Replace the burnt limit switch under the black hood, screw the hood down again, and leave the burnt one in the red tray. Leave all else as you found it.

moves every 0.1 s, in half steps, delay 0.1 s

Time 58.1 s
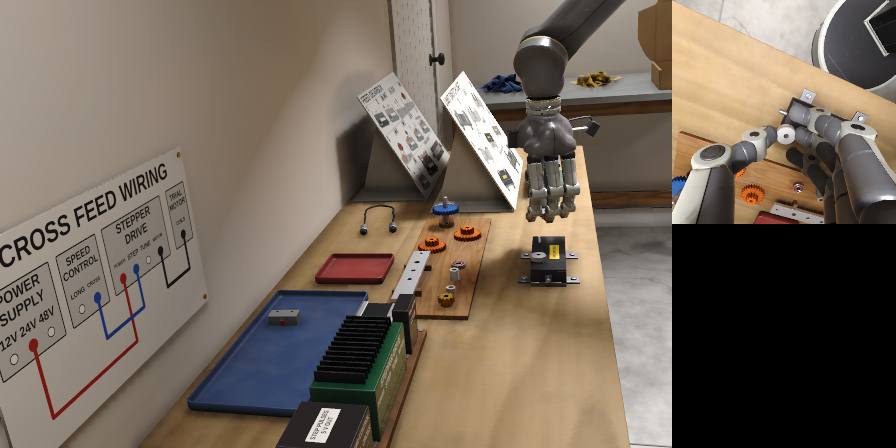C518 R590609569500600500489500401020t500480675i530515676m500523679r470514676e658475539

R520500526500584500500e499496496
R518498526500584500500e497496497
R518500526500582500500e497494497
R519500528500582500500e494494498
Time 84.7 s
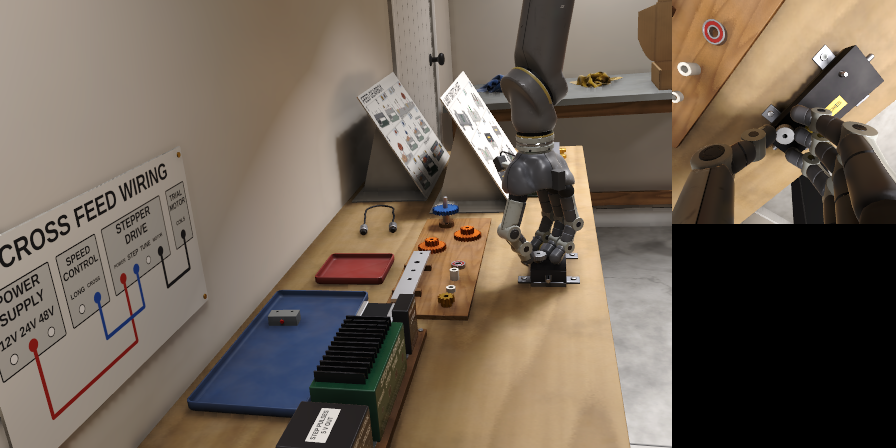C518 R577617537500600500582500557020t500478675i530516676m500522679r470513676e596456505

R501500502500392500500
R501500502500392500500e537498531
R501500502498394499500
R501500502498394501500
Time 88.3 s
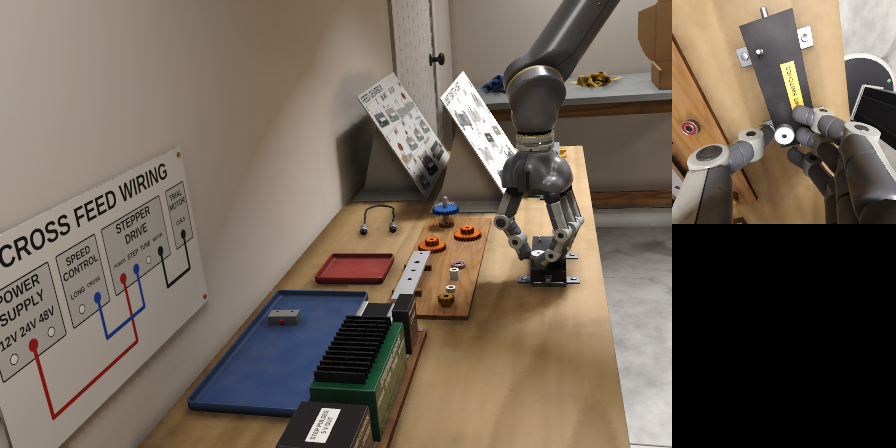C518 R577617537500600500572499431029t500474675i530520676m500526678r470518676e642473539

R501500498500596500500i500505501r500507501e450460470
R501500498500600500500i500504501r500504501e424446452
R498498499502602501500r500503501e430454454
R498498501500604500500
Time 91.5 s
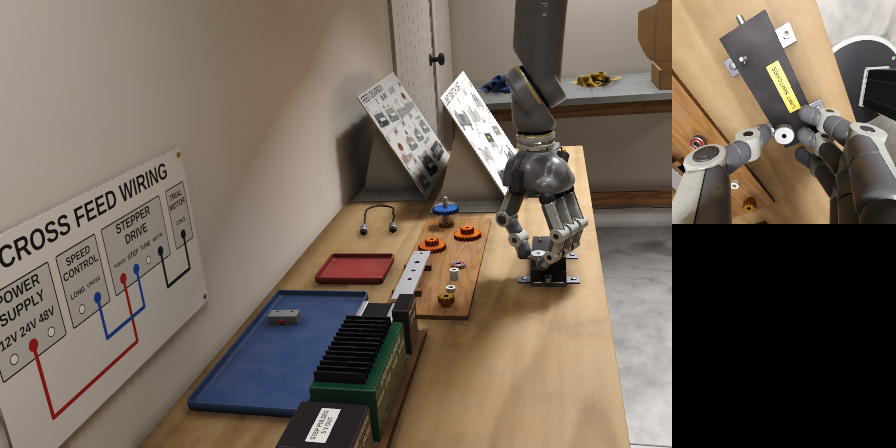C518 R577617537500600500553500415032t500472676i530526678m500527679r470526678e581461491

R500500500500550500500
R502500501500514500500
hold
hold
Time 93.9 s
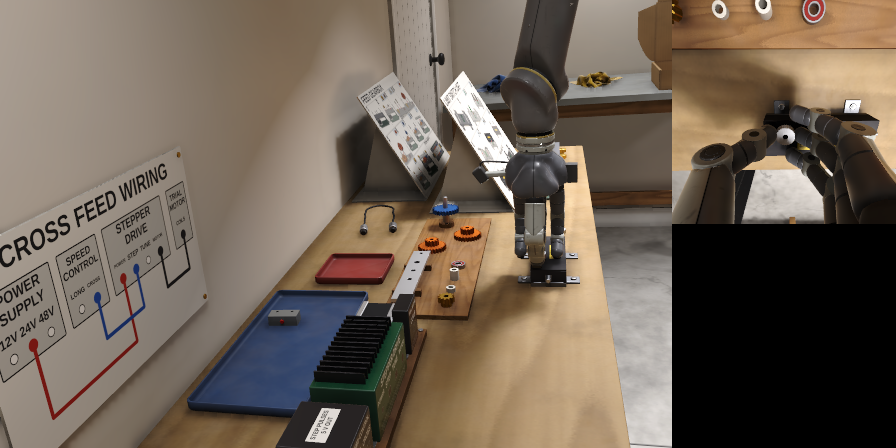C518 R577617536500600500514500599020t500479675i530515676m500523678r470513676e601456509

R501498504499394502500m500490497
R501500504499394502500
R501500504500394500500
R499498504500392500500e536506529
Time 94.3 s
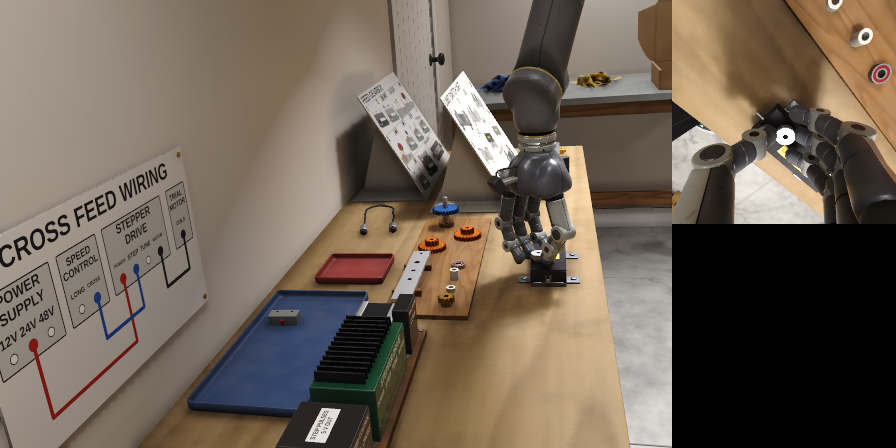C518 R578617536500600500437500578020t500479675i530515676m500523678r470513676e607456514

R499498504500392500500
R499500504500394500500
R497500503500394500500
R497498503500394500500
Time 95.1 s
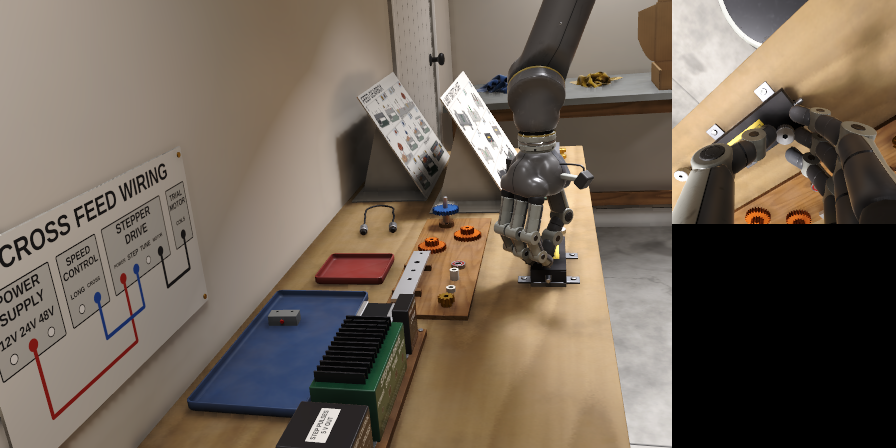C518 R578617537500600500428500430020t500479675i530515676m500523678r470513676e622460525

R498498499500396500500t500510497
R498498499500398500500
R499500498500398500500e530516521
R499500498500398500500
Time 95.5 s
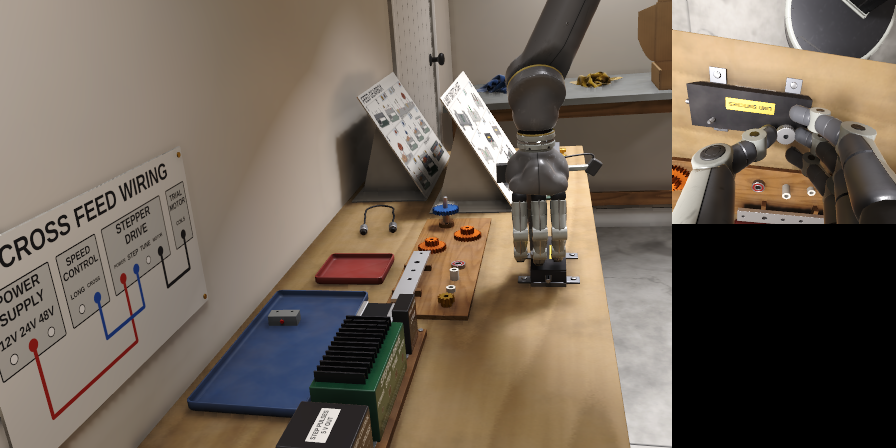C518 R577617537500600500500500400020t500480675i530515676m500523679r470513676e628463529

R499500498500400500500
R499500498500402500500e530518521
R501498496501402498500e548532530
R502500499500404500500i500499500m500488496r500499500e563548540
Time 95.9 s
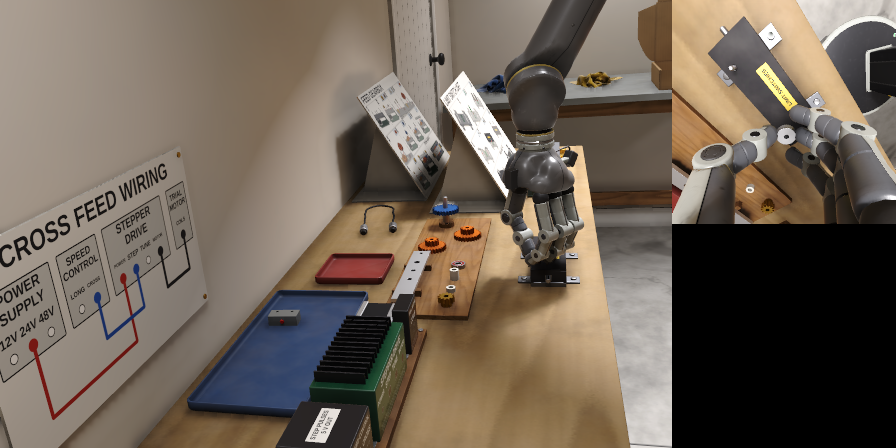C518 R577616537500600500569500428020t500480675i530515676m500524679r470513676e636468534

R502500501498422499500e552540531
R502500501500462500500
hold
R501500498500500500500
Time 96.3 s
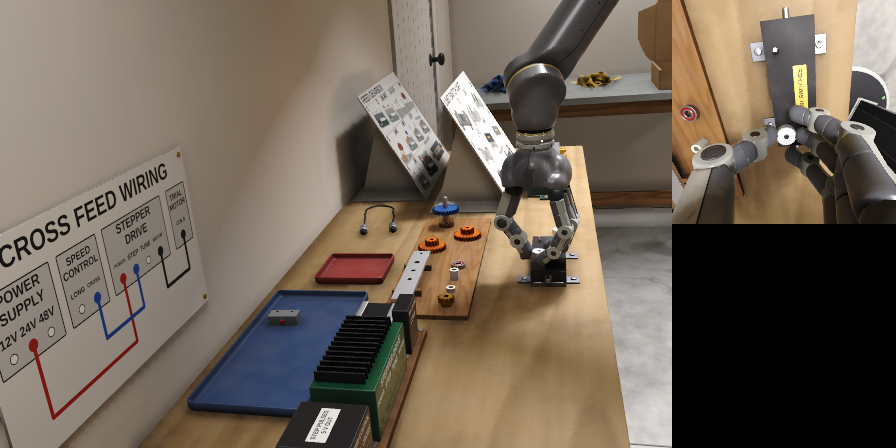C518 R577616537500600500590500457020t500480675i530514676m500524679r470513676e642472538

hold
hold
R501492498
R501482498
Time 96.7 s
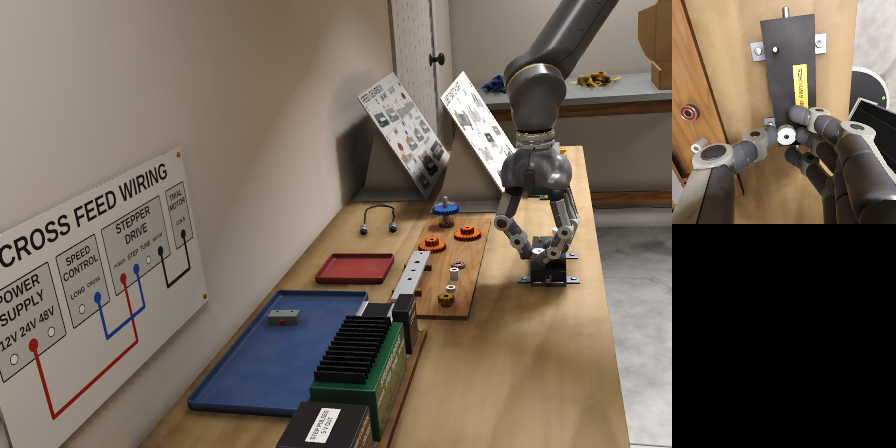C518 R577616537500600500590500456020t500480675i530514676m500524679r470513676e642472538

R501470502500502500500
R502464509500508500500
R502474523500532500500e516490494
R502490538500560500500e512502501
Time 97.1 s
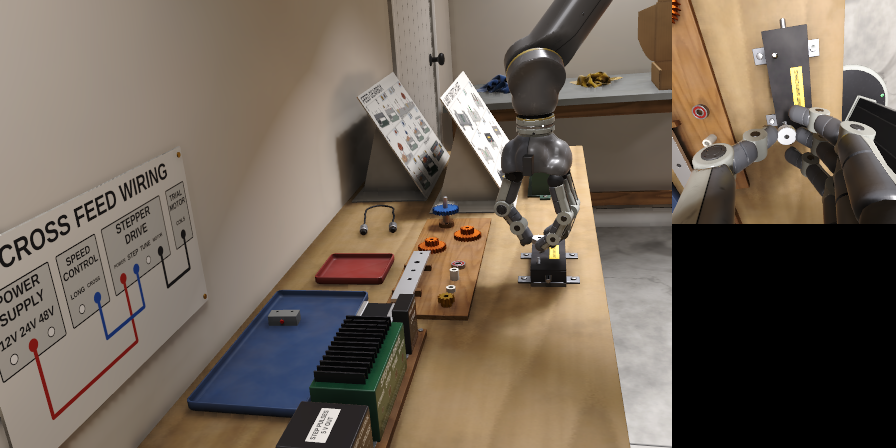C518 R578609539500600500584500446020t500481675i530514676m500524679r470513676e645468535

R503498549500574500500
R506500554498580499500
R505498555500582500500
R505500555500582500500m500486496
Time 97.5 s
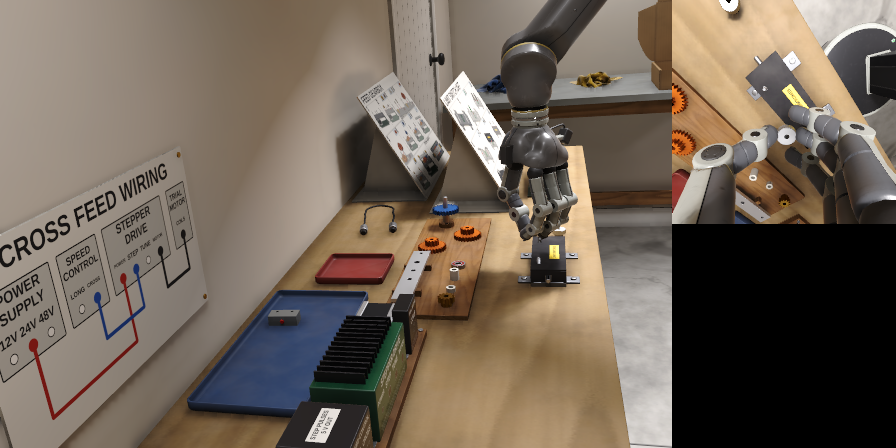C518 R578609551500600500539500408020t500481675i530514676m500524679r470513676e646469536

R505500555500582500500e498508506
R505500555500582500500e498508508
R505500555502582501500e494506507
R503500555502582501500e495506505
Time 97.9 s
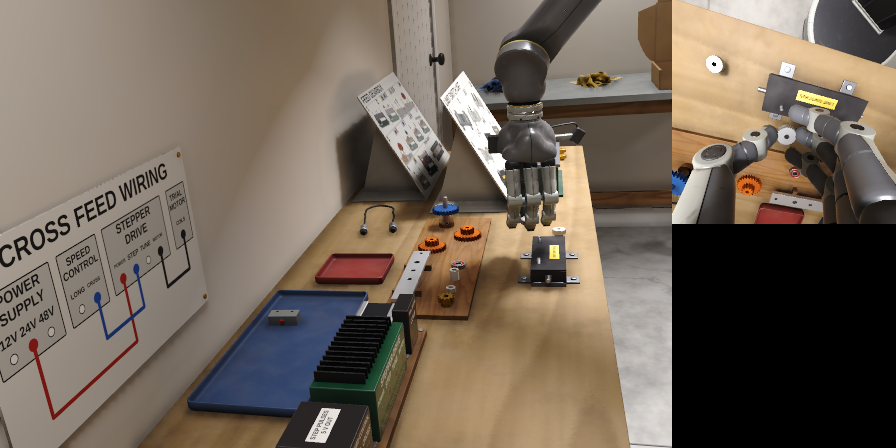C518 R579609563500600500476500403020t500481675i530514676m500524679r470513676e645471537

R504500553500582500500
R506500554500582500500
R505500555501582498500
R505500555500582500500
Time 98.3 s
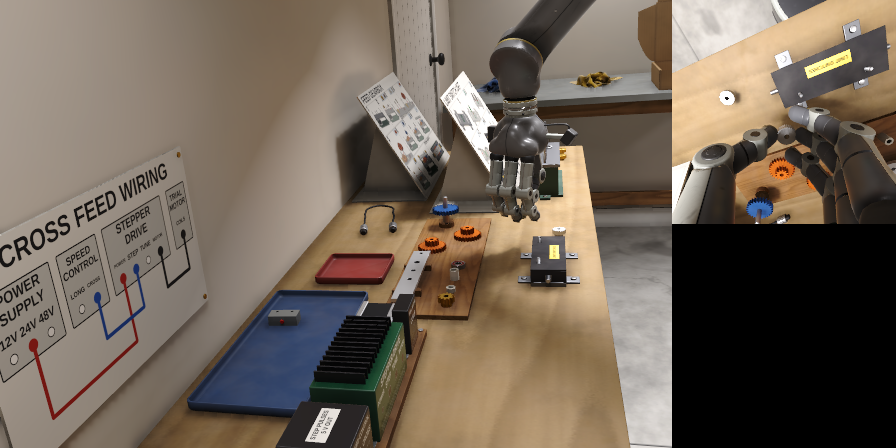C518 R580609575500600500423500436020t500481675i530514676m500524679r470513676e642473539

R504504551502582501500
R504512545502582501500e485516510
R501534534502576501500
R504556524500566500500
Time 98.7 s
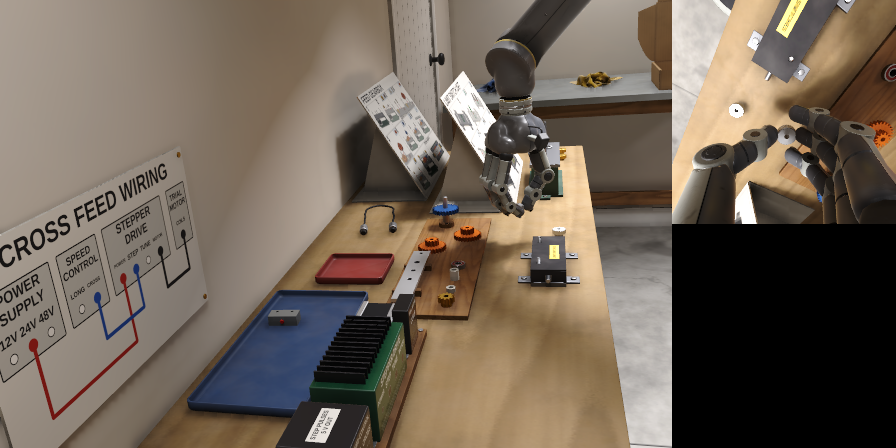C518 R581613585500600500400500493020t500481675i530514676m500524679r470513676e639477541

R501556511500548500500
R499546502502530501500
R501534498502514501500
R501528498
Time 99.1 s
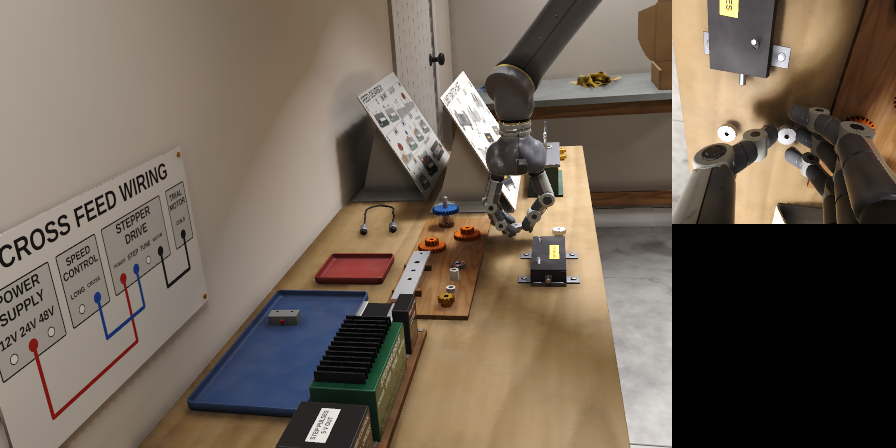C518 R581624587500600500402500519020t500481675i530514676m500524679r470513676e634483544

R500514500
R500504500t500508498m500485495
hold
hold
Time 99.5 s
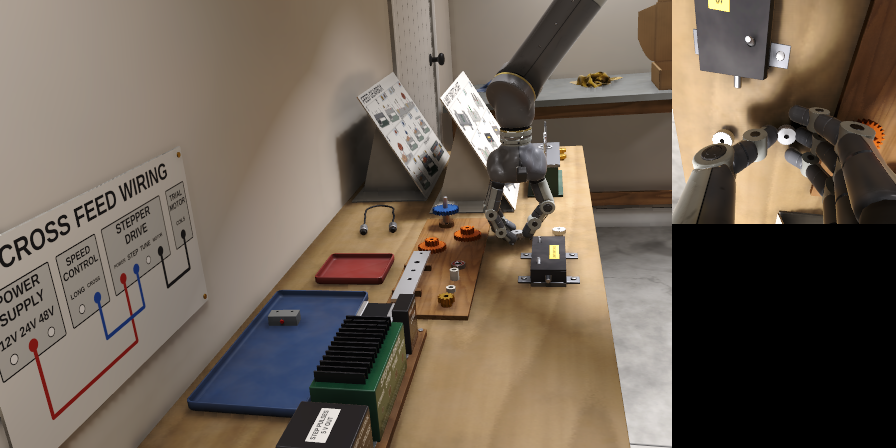C518 R581625587500600500402500519020t500480676i530514676m500524679r470513676e634484545

R501502498500502500500t500504499m500493498
Rt500500499m500500501
Rt500499499i500502500m500502500r500502500
Rt500498499i500503500m500503500r500503500
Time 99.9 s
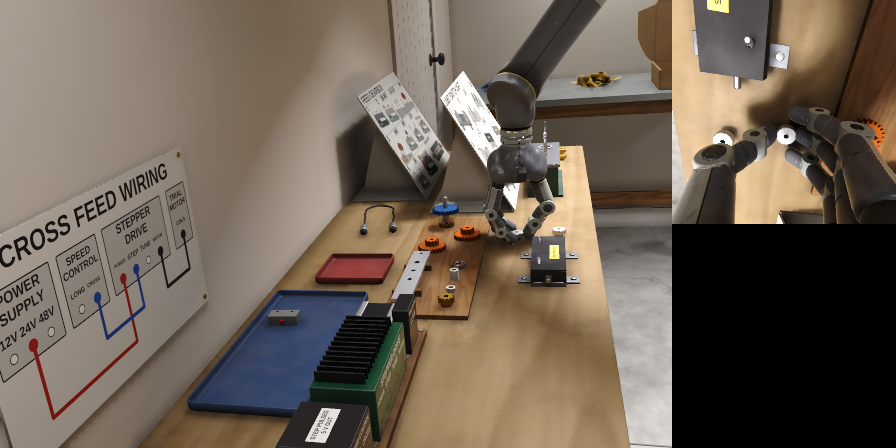C518 R581625587500600500402499520022t500479676i530514676m500524679r470513676e634484544

Rt500497500i500505500m500504500r500505500
Rt500492500i500510501m500508500r500511501
Rt500491500i500510501m500510499r500512501
Rt500492500i500509501m500509499r500510501
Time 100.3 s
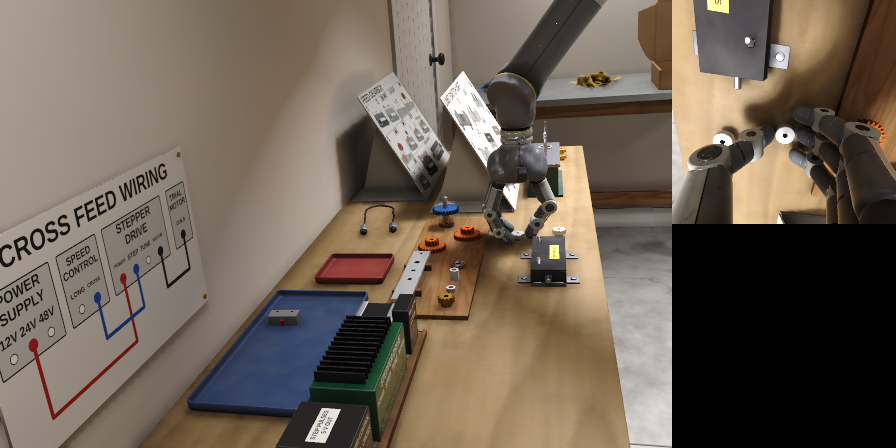C518 R581626587500600500402500520034t500473675i530523677m500530678r470523677e634484544

Rt500494500i500505501r500506501
Rt500495501m500498501
Rm500495501
Ri500501500
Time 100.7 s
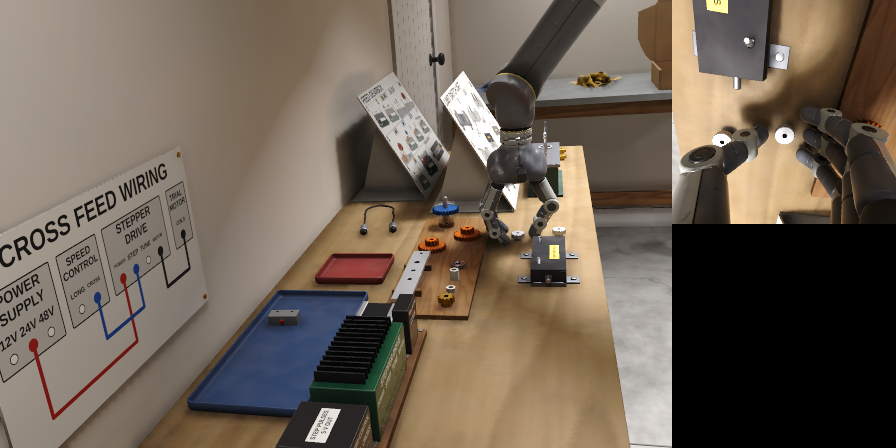C518 R581626587500600500402500519042t500467676i530528678m500533678r470528678e634484544

Rt500503499i500499500m500499499r500499500
Rt500509498i500497499m500498499r500497499
Rt500513497i500494499m500497499r500494499
R500492500t500508498i500497499m500498499r500497499
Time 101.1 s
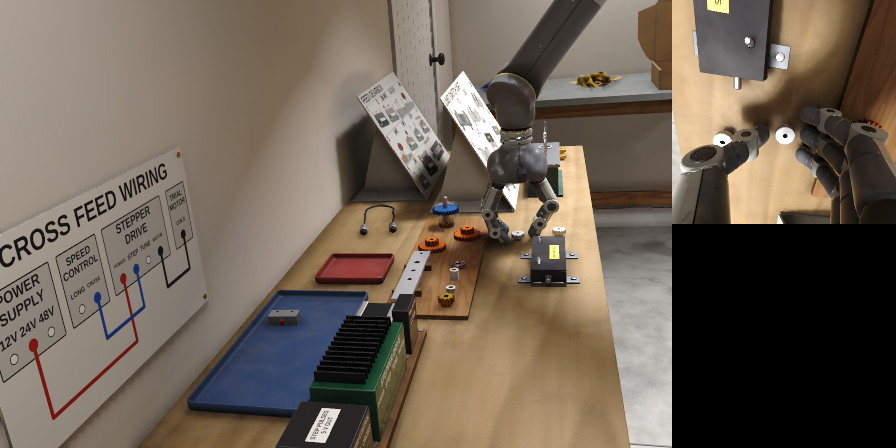C518 R581626587500600500402500520033t500474674i530526677m500530678r470526677e634484545

R500476500t500494501i500508501m500506501r500508501
R500456500t500479502i500519501m500515501r500519501
R498438499t500475502i500521501m500517501r500521501
R501436482e517456476
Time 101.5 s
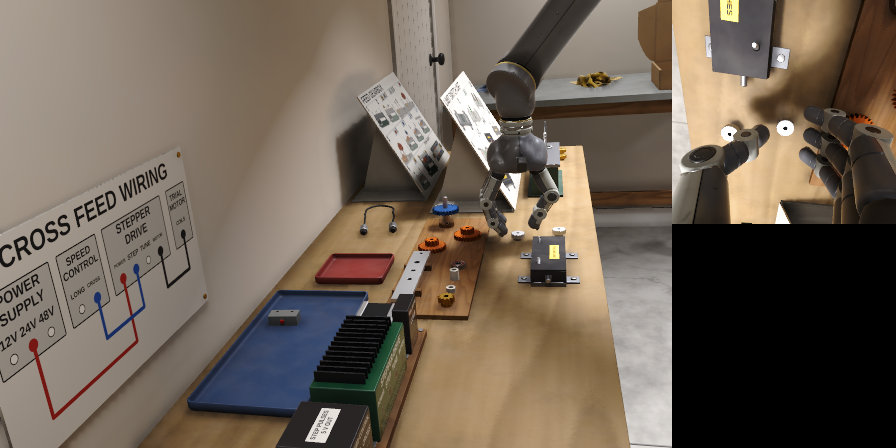C518 R581617587500600501402499519057t500461676i530540678m500541678r470540678e635478541

R505450454498504499500t500490500
R506470427498506499500m500502500
R507488408500506500500
R507498400500506500500
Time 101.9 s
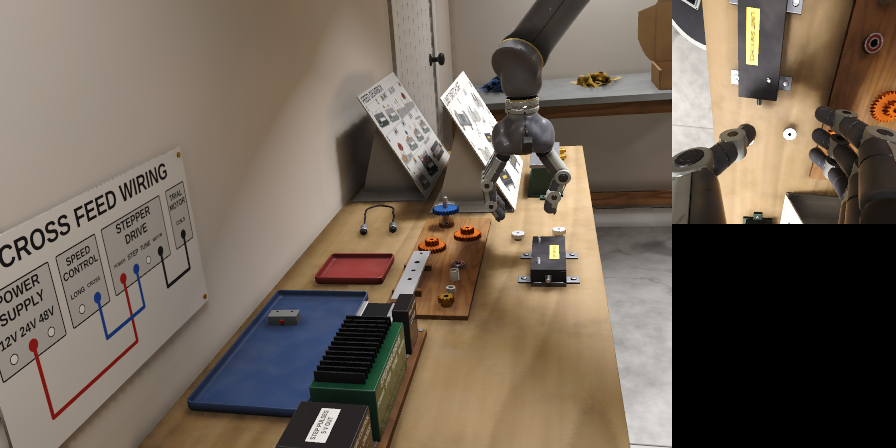C518 R583609572499600501403499523071t500452676i530546678m500546678r470546678e637467534

R508500398498506499500
R508508405498506499500
R507522417498506499500
R504536441498504499500
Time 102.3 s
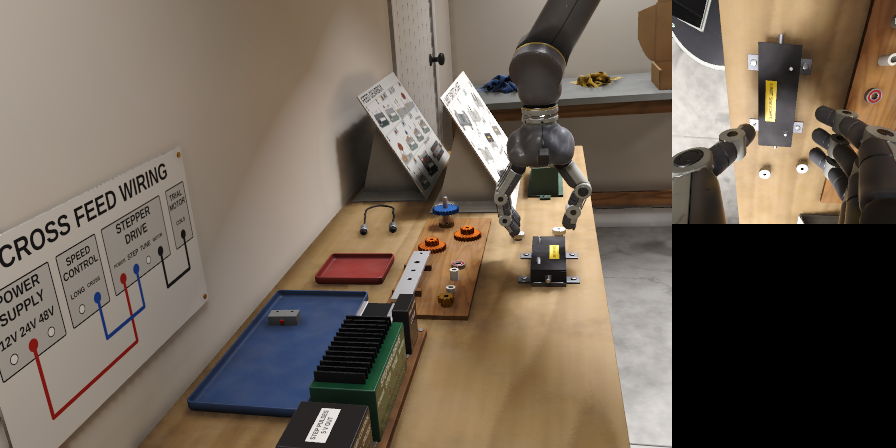C518 R585612551500600500404499528072t500452676i530546678m500546678r470547678e632459527

R503548474e475522516
R502548494e478532525
R500540500e481528522
R498526501e486518513
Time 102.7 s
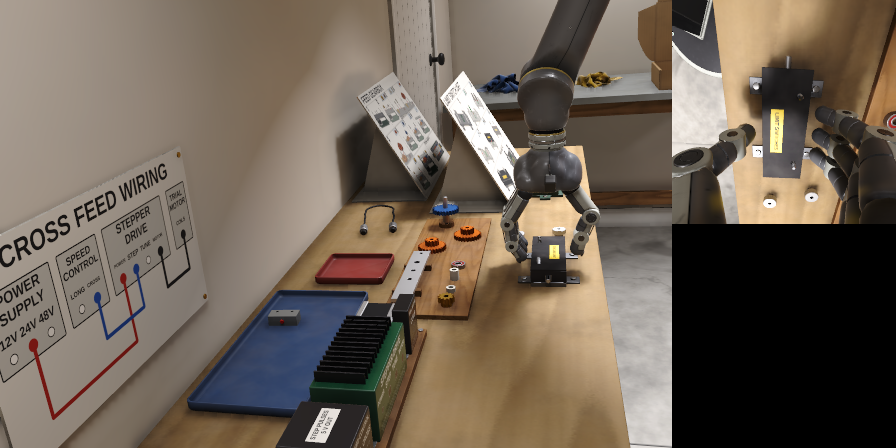C518 R585621548500600500404500528072t500452676i530546678m500546678r470547678e627465531

R500512500e493508504
Re498500499
hold
hold
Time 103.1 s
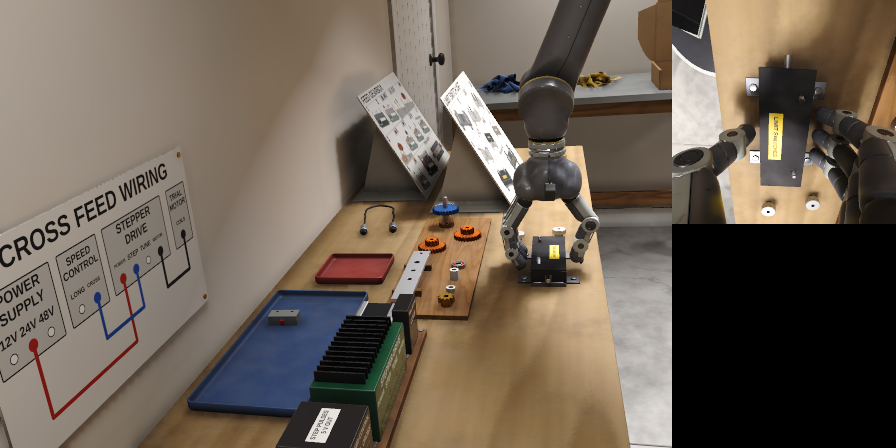C518 R585623548500600500404500528072t500452676i530546678m500546678r470547678e626466531

Rt500508500i500492500m500491500r500492500
Rt500512500i500488500m500488500r500488500
Rt500512500i500488500m500488500r500488500
Rt500503500i500499500m500499500r500499500
Rt500506499i500499499m500498499r500499500
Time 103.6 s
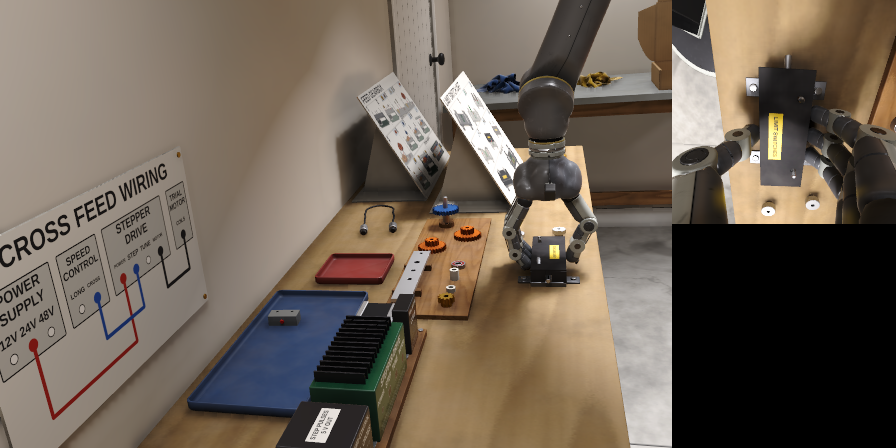C518 R585623548500600500404500528055t500459676i530538678m500538678r470538678e626466531

Rt500510498i500496499m500496499r500497499
Rt500512498i500494499m500494499r500494499
Rt500512498i500493499m500492499r500493499
Ri500492499r500493499
hold
Rt500512497i500493499
R500492500
R500480500
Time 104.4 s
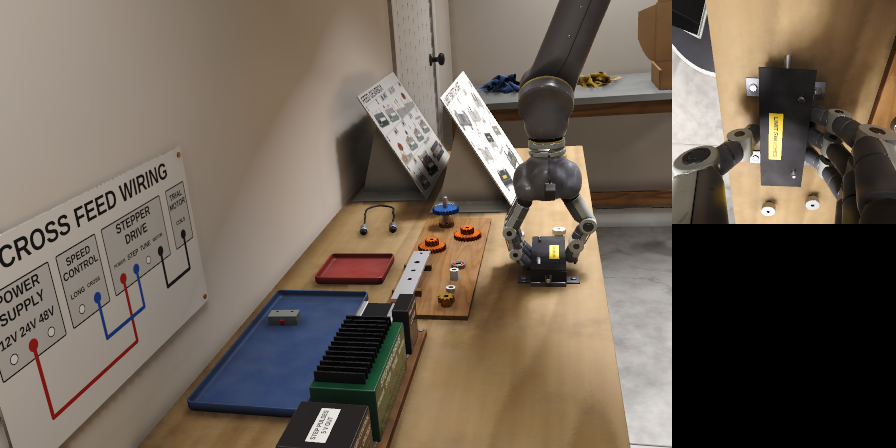C518 R585622548500600500404500528053t500461676i530537678m500537678r470537678e627465531

R500466500
R502458501
R497454489
R488452468
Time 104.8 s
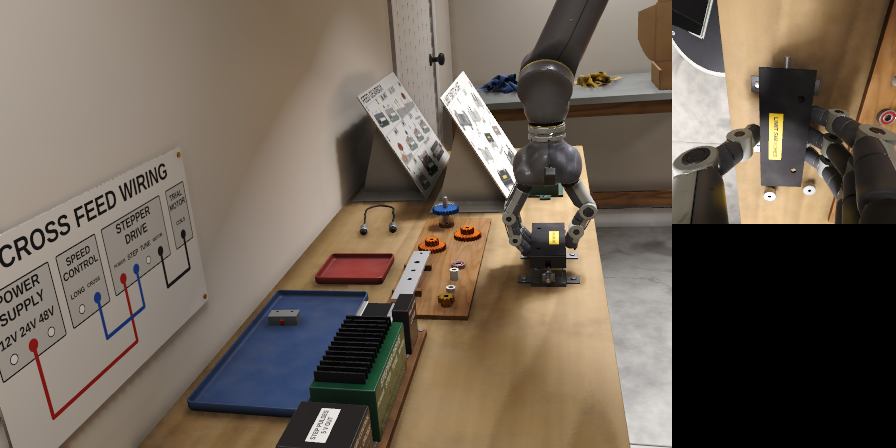C518 R585614547499600500404500528053t500461676i530537678m500537678r470537678e630459527

R479464440
R472484415
R467496402e454480464
R464500397e450484463
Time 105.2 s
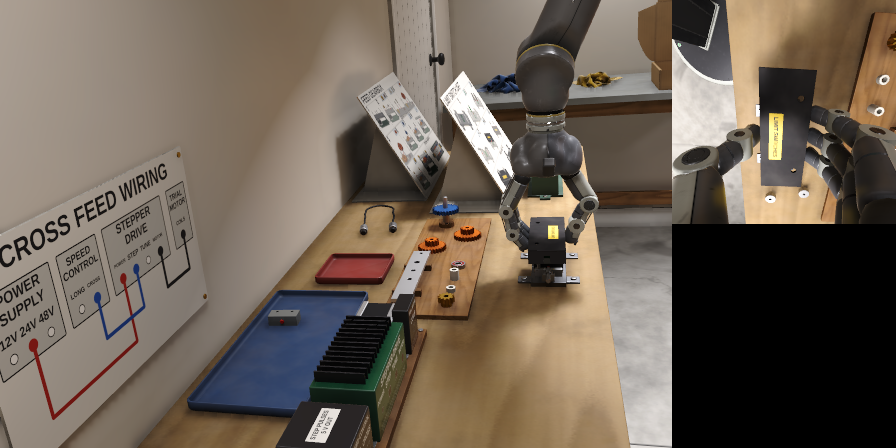C518 R579609530500600500404500528053t500461676i530537678m500537678r470537678e624453518

R464500397e447486460
R466500397e446488456
R470512407e439498464
R477536425e426514475
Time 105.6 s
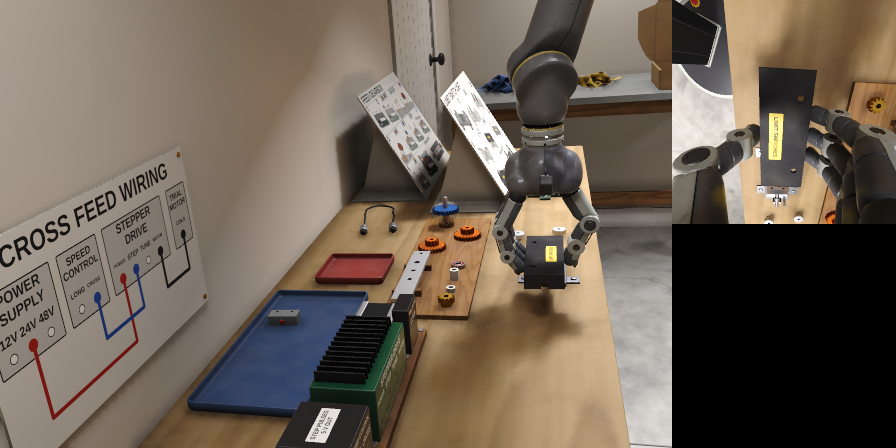C518 R572610508500600500404500528053t500461676i530537678m500537678r470537678e611450508

R484552454
R493560479
R499552496
R500538500
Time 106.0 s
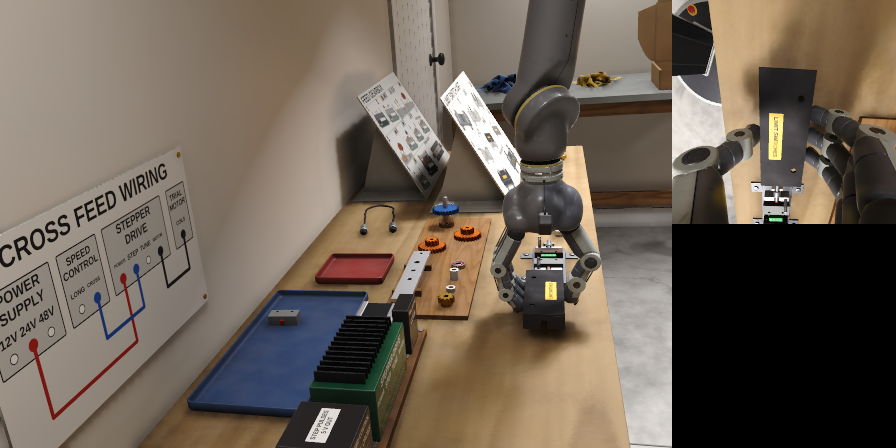C518 R570622501500600500404500528053t500461676i530537678m500537678r470537678e595457505

R500522500
hold
hold
hold
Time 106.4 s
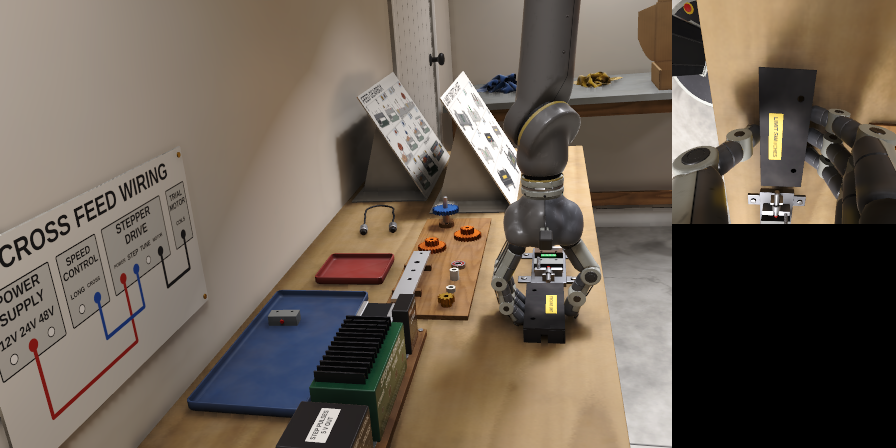C518 R570625501500600500404500528053t500461676i530537678m500537678r470537678e591459504

hold
Rt500506499i500497499m500496499r500497499
Rt500501500i500499500m500499500r500499500
Rt500499500i500502500m500502500r500502500
Rt500497500i500503500m500503500r500503500
Rt500496500i500504500m500504500r500504500
Rt500494500i500505500m500506500r500505500
Rt500496500m500504500
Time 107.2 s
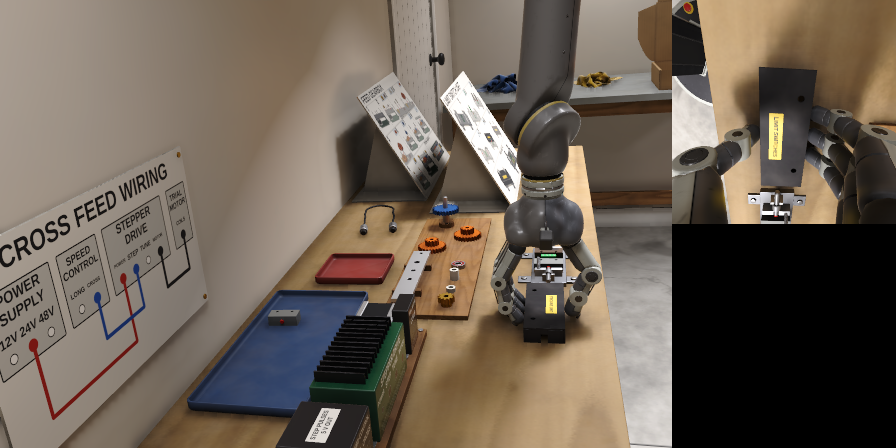C518 R570625501500600500404500528060t500457676i530541678m500541678r470541678e591459503

hold
hold
hold
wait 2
R500484500t500502500i500499500m500499500r500499500
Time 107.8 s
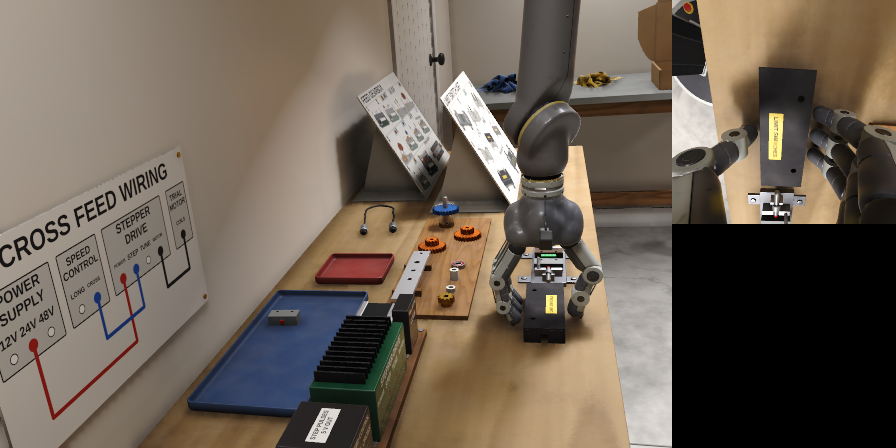C518 R570625501500600500404500528066t500454676i530544678m500544678r470544678e591459503

R499464502t500506500i500497500m500497500r500497500
R503444505t500503500i500499500m500498500r500499500
R506436514t500499500m500499500
R515450544t500498500m500501500
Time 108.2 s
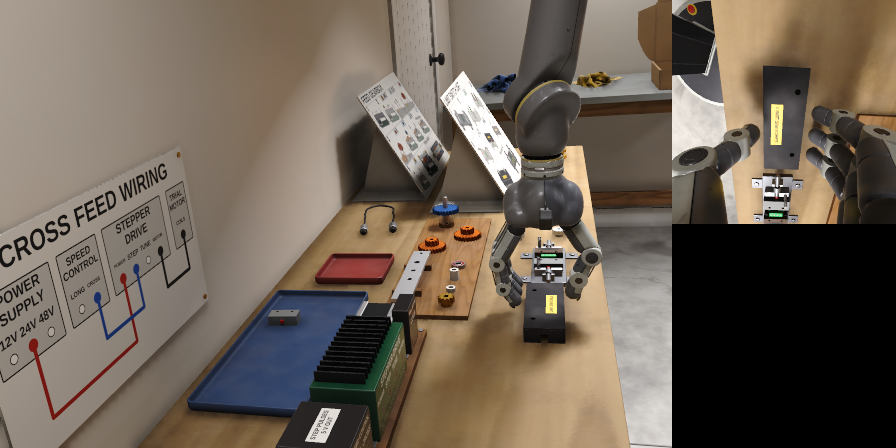C518 R570614503499600500404499528062t500457676i530542678m500542678r470542678e604452506

R525472573
R532490594
R534498601
R534502601e561520548
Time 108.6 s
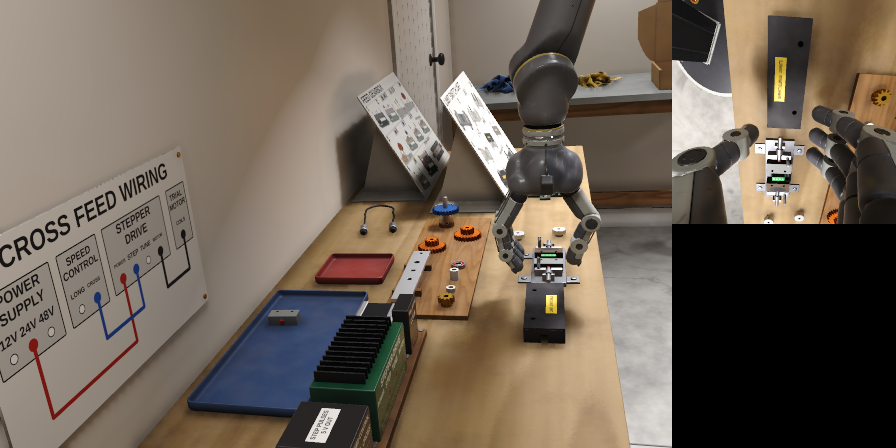C518 R576610522499600500404500528063t500456676i530542678m500543678r470542678e619452515

R534500601e559522543
R536500603e553520540
R534502601e546522536
R531516590e534530536
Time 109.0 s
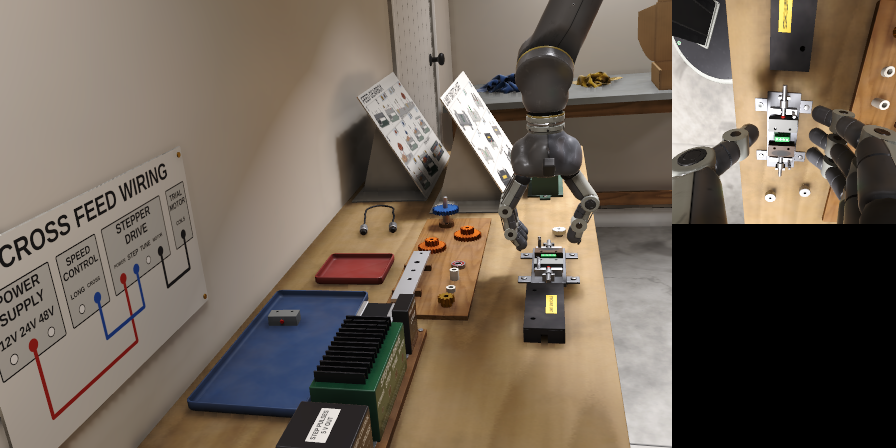C518 R584610544500600499404500528063t500456676i530542678m500543678r470542678e632457525

R525528573e519536536
R513540541e500534531
R503548513e480532526
R498544499e474526518
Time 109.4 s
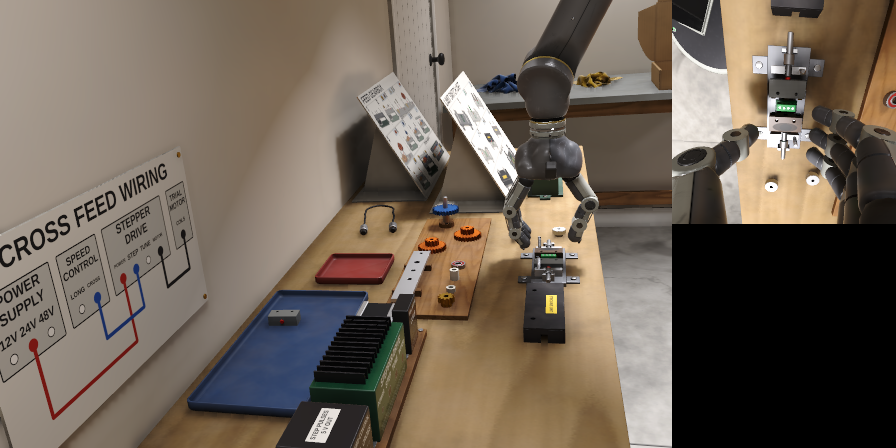C518 R587619554500600499404500528064t500456676i530542678m500543678r470542678e633465532

R499532498e480518513
R501518498e488510505
Re494502500
hold
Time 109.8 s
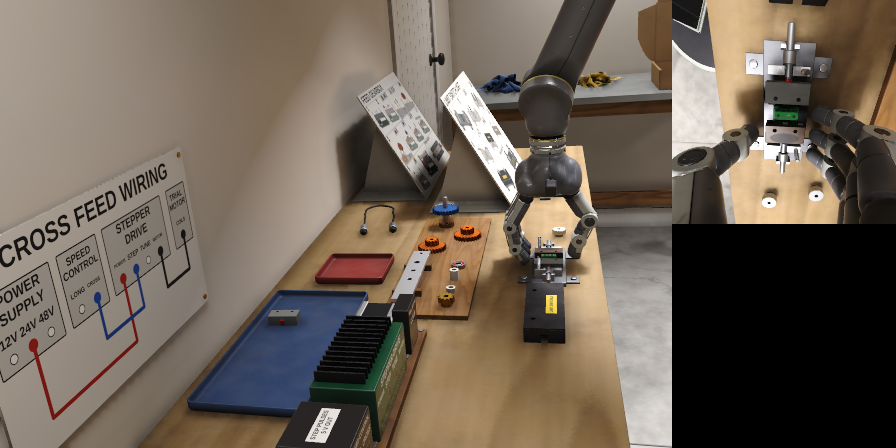C518 R587624554500600499404500528064t500456676i530542678m500543678r470542678e631468534

hold
Rt500504500i500496500m500495500r500496500
Rt500512500i500488500m500488500r500488500
Rt500512500i500488500m500488500r500488500
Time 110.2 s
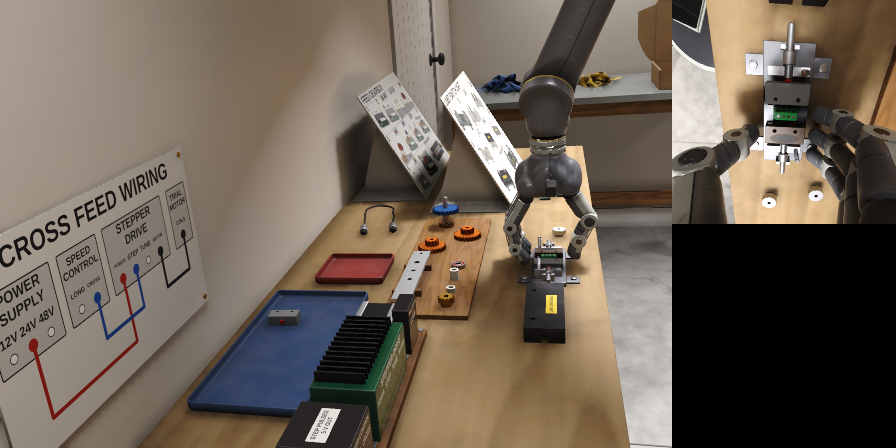C518 R587624554500600500404500528056t500459676i530538678m500538679r470538678e630468534

Rt500502500i500499500m500499500r500499500
Rt500504499i500499500m500498499r500499500
Rt500508498i500498499m500495498r500497499
Rt500513497i500493499m500492498r500493499
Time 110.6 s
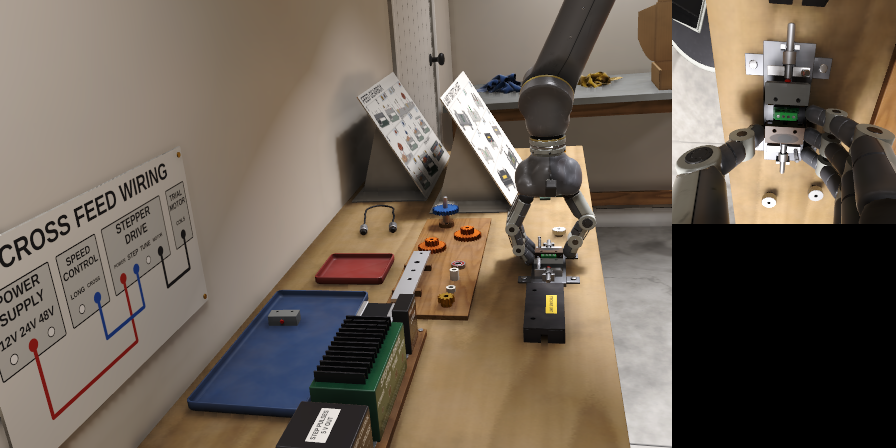C518 R587624554500600500404500528046t500465676i530533678m500534678r470533678e630468534

Rm500492499
Ri500496499m500490498r500494499
Rt500511497i500497499
Rr500493498
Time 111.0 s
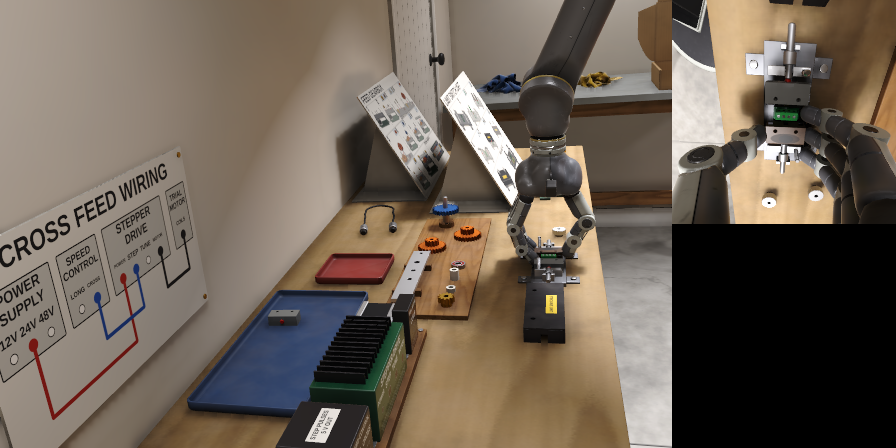C518 R587624554500600500404500528044t500467675i530528677m500534678r470532678e630468534

R500498500r500493499
R500488500
R500476500
R500468500
R498462499
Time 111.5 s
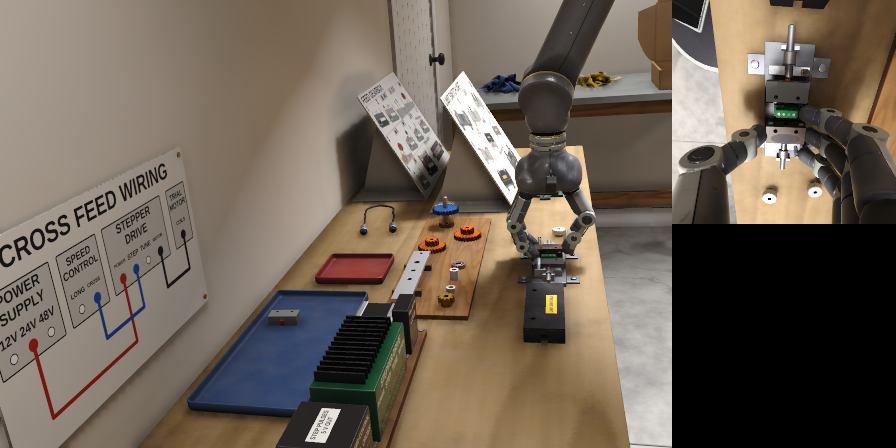C518 R587620554500600500404500528044t500468675i530526677m500535678r470527677e632465532

R494450500502502501500t500510498i500499500m500487498r500498499
R481438503505500505500
R455446506517500515500
R431462510527500524500i500499500m500485497
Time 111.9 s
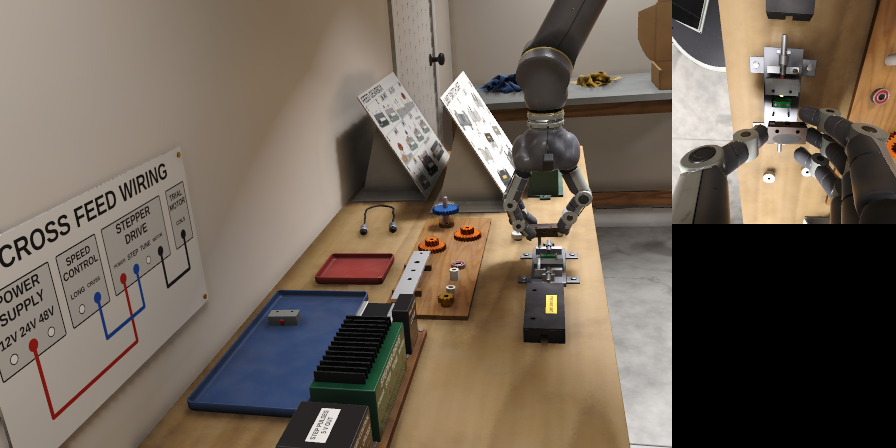C518 R584608555496600504404495528044t500469675i530526676m500536679r470525676e634456524

R440478506521500520500
R465488501511500513500
R481494503507500510500e485492487
R482494503506500508500e485494487
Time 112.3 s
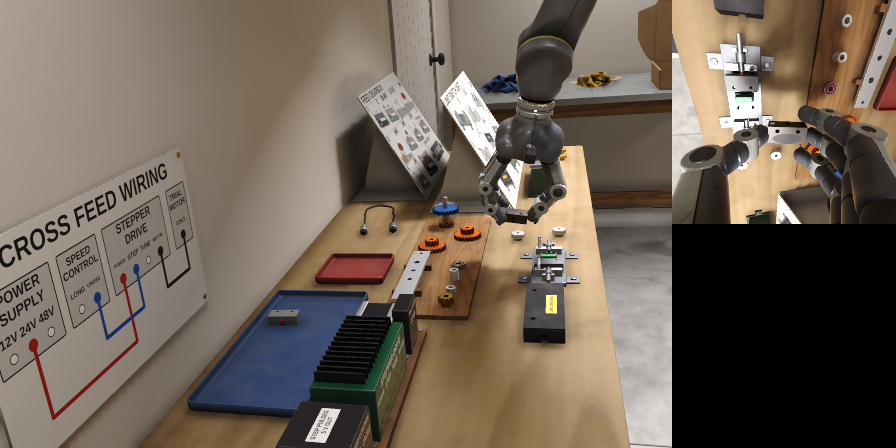C518 R573604556483597517406479527044t500469675i530525676m500536679r470525676e627452518

R481494503507500506500e478492483
R479494500509500507500e465492476
R481494501508500508500e459490470
R481496501507500506500e446490464
